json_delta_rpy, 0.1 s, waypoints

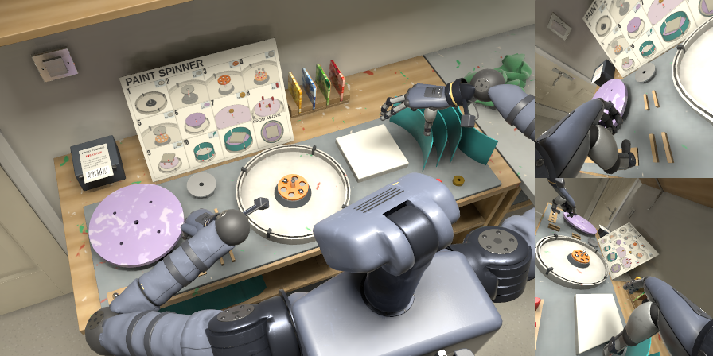R 541 -322 179, 15 20 -97, 57 78 25, 96, tips 15 -12 123, 24 105 124, 6 106 125, -10 40 66, -21 39 60. L 427 237 86, -2 13 -99, -91 -42 -4, 17, tips 17 -25 106, 17 -69 107, 6 -43 74, -10 -40 66, -21 -39 59. Base. Camera -208 246 1199, 56 -15 -82, -30 -95 -3

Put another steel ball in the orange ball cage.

{"right": {"position": {"x": 0.0, "y": -0.1, "z": -0.1}, "thumb": {"thumb_x": -0.2, "thumb_y": 0.3, "thumb_z": 0.1}, "index": {"index_x": -1.3, "index_y": 0.3, "index_z": -0.1}, "middle": {"middle_x": -0.4, "middle_y": 0.0, "middle_z": 0.0}, "ring": {"ring_x": -0.2, "ring_y": 0.4, "ring_z": 0.1}, "little": {"little_x": 0.3, "little_y": 0.0, "little_z": -0.1}}, "left": {"position": {"x": -7.0, "y": 23.2, "z": -1.9}, "rotation": {"roll": -1.4, "pitch": 0.1, "yaw": 5.3}, "thumb": {"thumb_x": -0.1, "thumb_y": 0.1, "thumb_z": 0.0}, "index": {"index_x": 0.7, "index_y": 0.1, "index_z": 0.9}, "middle": {"middle_x": 0.0, "middle_y": 0.0, "middle_z": -0.6}, "ring": {"ring_x": -0.1, "ring_y": -0.2, "ring_z": -0.8}, "little": {"little_x": 0.3, "little_y": 0.0, "little_z": 0.1}}}
